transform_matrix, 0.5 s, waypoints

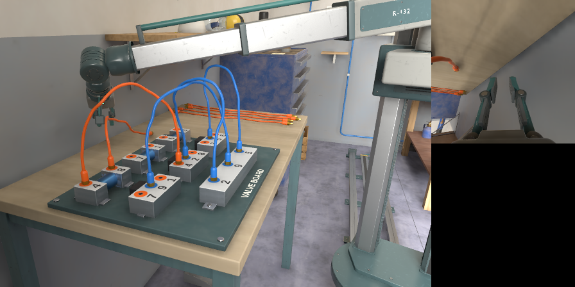R 608 -810 79, -37 -47 -80, 79 -61 -1, 24. Base. Camera 1192 42 355, -76 -55 -34, -59 81 0
matrix: 0.488 0.790 -0.371 0.608 0.635 -0.613 -0.470 -0.810 -0.599 -0.006 -0.801 0.079; gripper: 0.024
base: 0.000 0.000 0.000

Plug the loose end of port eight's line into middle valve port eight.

matrix: 0.714 0.546 -0.438 0.547 0.466 -0.838 -0.285 -0.773 -0.523 -0.001 -0.853 0.082
